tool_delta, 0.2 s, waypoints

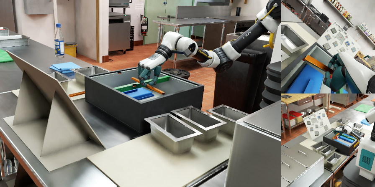R 39 367 1054, -20 97 -13, -72 -23 -65, 6, tips 17 32 107, 18 61 108, 6 45 63, -10 43 56, -22 42 51. Base. Camera 1395, 2 35 94, 100 -4 0

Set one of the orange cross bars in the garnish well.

R500500501500502504494t501507496i501491495m500499501r500500500l500500500 B500500500
